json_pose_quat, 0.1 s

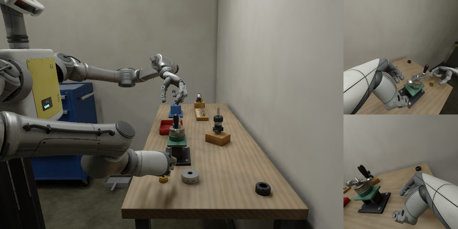R 536 -242 67, 17 80 -57, 98 -21 0, 29, tips 13 19 134, 16 82 136, 7 47 80, -11 43 71. L 594 59 204, -30 -58 -76, -89 46 0, 45, tips 14 -20 134, 25 -81 135, 6 -81 135, -11 -43 71. Camera 523 -889 413, 7 96 -28, 100 -9 -3
{"right": {"position": [0.536, -0.242, 0.067], "rotation": [0.291, -0.691, -0.557, -0.358], "gripper": 0.029, "thumb": [0.013, 0.019, 0.134], "index": [0.016, 0.082, 0.136], "middle": [0.007, 0.047, 0.080], "ring": [-0.011, 0.043, 0.071]}, "left": {"position": [0.594, 0.059, 0.204], "rotation": [0.299, 0.486, -0.802, 0.180], "gripper": 0.045, "thumb": [0.014, -0.020, 0.134], "index": [0.025, -0.081, 0.135], "middle": [0.006, -0.081, 0.135], "ring": [-0.011, -0.043, 0.071]}}

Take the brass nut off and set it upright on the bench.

{"right": {"position": [0.536, -0.242, 0.051], "gripper": 0.030, "thumb": [0.013, 0.019, 0.133]}, "left": {"rotation": [0.298, 0.486, -0.802, 0.181], "thumb": [0.013, -0.020, 0.134], "index": [0.026, -0.082, 0.136], "ring": [-0.011, -0.043, 0.072]}}
